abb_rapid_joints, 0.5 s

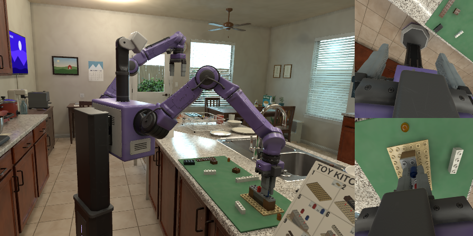R joints 152 30 -50 96 19 -52 67, 329 -630 87, 0 0 -100, -92 40 0, 14. L joints 154 -3 33 39 57 -159 95, 481 95 526, 0 0 -100, 0 -100 0, 94. Torso joints 809. Base. Camera -520 -1046 523, 65 74 -18, 75 -66 3
T_ROB_R: MoveAbsJ [152.3,30.0,-49.7,95.9,19.2,-51.9,67.3], vmax, fine, tool0;
T_ROB_R: g_MoveTo 14.4;
T_ROB_L: MoveAbsJ [153.7,-3.4,33.2,38.6,56.8,-159.0,95.4], vmax, fine, tool0;
T_ROB_L: g_MoveTo 94.0;
Set_torso [809.3];
Set_base [0.0,0.0,0.0];

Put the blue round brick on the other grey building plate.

T_ROB_R: MoveAbsJ [151.2,31.0,-49.1,95.2,19.1,-51.2,67.0], vmax, fine, tool0;
T_ROB_R: g_MoveTo 0.3;
T_ROB_L: MoveAbsJ [153.1,-4.0,33.1,37.3,58.4,-160.6,96.8], vmax, fine, tool0;
